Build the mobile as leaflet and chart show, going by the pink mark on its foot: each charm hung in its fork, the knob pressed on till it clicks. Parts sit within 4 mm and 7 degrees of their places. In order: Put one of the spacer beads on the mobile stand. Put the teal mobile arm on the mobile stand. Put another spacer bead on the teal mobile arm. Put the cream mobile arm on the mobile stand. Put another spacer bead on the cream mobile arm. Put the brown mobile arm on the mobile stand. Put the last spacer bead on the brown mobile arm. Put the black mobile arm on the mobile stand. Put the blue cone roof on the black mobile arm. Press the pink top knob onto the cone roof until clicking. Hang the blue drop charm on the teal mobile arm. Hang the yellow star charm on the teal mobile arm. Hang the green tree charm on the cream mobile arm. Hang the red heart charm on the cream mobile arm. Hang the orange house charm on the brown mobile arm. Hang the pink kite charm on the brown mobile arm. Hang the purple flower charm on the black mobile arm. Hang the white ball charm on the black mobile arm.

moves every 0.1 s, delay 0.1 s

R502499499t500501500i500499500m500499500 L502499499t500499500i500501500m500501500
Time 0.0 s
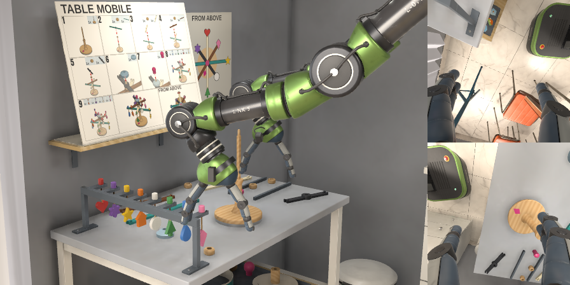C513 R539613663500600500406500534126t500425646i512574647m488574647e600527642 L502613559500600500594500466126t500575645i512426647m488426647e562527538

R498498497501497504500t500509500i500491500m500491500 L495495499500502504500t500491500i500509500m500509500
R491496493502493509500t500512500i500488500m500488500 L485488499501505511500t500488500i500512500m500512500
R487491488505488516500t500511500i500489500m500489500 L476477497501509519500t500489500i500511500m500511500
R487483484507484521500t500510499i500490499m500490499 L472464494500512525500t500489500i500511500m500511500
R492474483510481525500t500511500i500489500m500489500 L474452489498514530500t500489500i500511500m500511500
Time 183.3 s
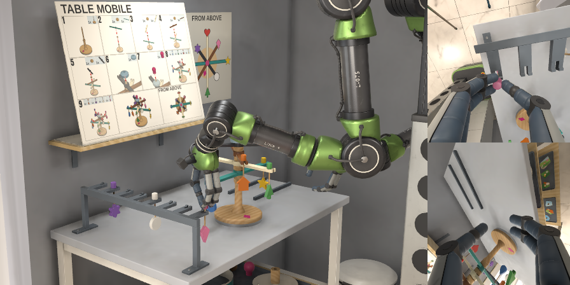C513 R581632700443572541539567436037t500472645i512527647m488526647e688568703 L495620614500600500441501581006t500512645i512491646m488489646e589583590

L499473543500503505500
L492465550500504506500
L488459555500506508500i500505498
L487458557500507508500
L489459559500508507500
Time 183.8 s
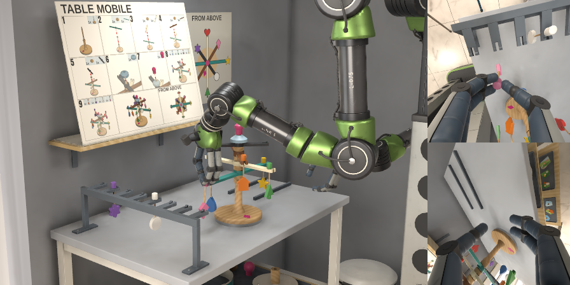C513 R581632700443572541539567436037t500472645i512527647m488526647e688568703 L494608633492600499445497584006t500512645i512491646m488489647e582583588

L490461560500508506500
L492463562501509506500t500493497m500507497
L494465563501510506500
L498467564500511505500i500505498
L501469565500512504500
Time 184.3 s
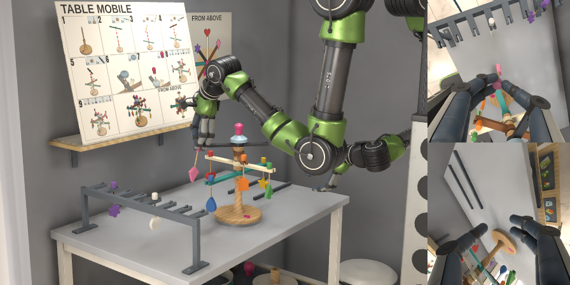C513 R581632700443572541539567436037t500472645i512527647m488526647e688568703 L489591660482598500457492590005t500512645i512491646m488489646e564583599

L506473566500513503500
L510476567500514502500
L515481567500515500500
L519485566500516498500
L525491565499516496500
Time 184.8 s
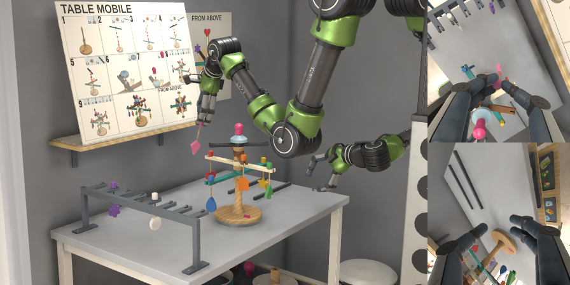C513 R581632701443572541539567436037t500472645i512527647m488526647e688568703 L493579693479598503479492597005t500512645i512491646m488489646e551576621

L530496564499517494500
L536504560498517492500
L540513552497517489500
L540527533496515488500
L535537513496512488500
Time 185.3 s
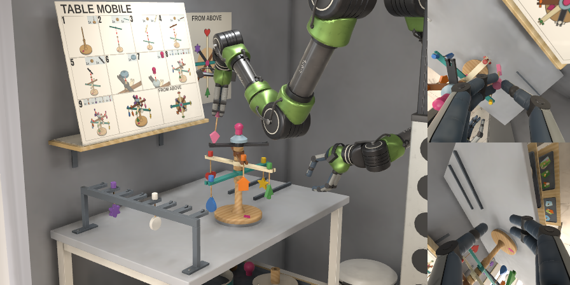C513 R581632701443572541539567436037t500472645i512527647m488526647e688568703 L506579718489599503502497600005t500512645i512491646m488489646e549570635

L524539494498508492500
L513531484499504496500
L505518485
hold
hold
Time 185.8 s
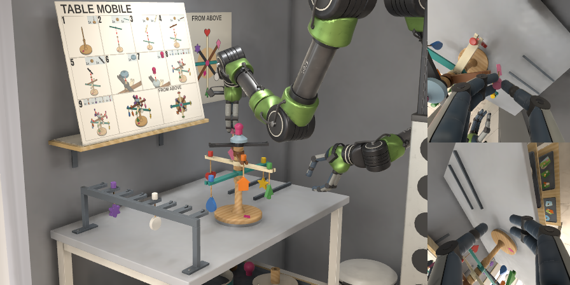C513 R581632700443572540539567436037t500472645i512527647m488526647e688568703 L516593719500600500513500599005t500512645i512491646m488489646e552572632

hold
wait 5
L500499498
hold
hold
L501509496498502499500
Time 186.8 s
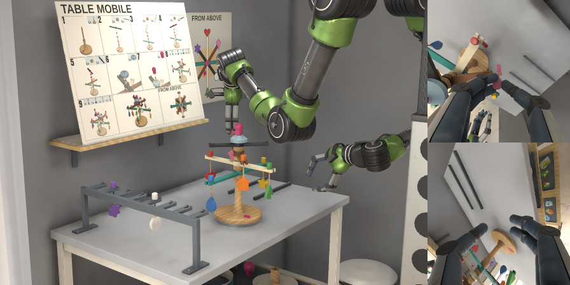C513 R581632701443572540539567436037t500472645i512527647m488526647e688568703 L516594718500600500513500599005t500512645i512491646m488489646e552572631

L501518494496503498500
L501519490495503498500
L501513488
L502506486
L502502486
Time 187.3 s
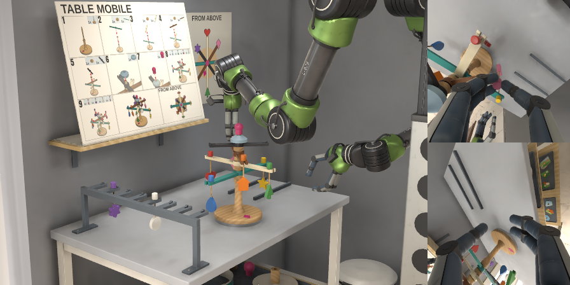C513 R581632701443572540539567436037t500472645i512527647m488526647e688568703 L517599716502600495516505599005t500512645i512491646m488489646e552573630

L502502488
L501503492
L500504495
L500502497
hold
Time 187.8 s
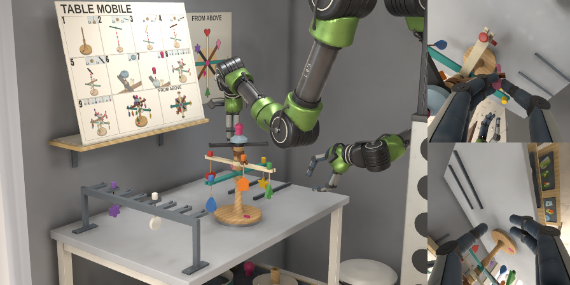C513 R581632701443572540539567436037t500472645i512527647m488526647e688568703 L517601712502600495516505599005t500512645i512491646m488489646e553575627

hold
L501499499500503500500
L500499499500505500500
L500499499500506500500
L500499499500505500500
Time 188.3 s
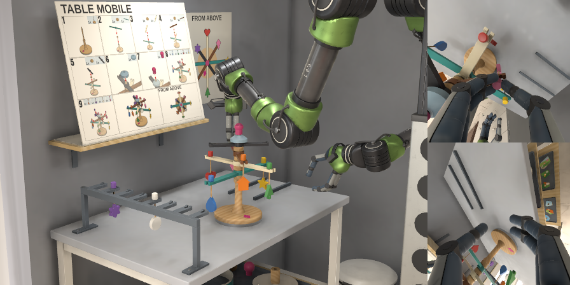C513 R581632701443572540539567436037t500472645i512527647m488526647e688568703 L517601712502600495519505598005t500512645i512491646m488489646e553575627

hold
hold
hold
Lt500497499i500503499m500504498
Lt500499500i500501500m500501500
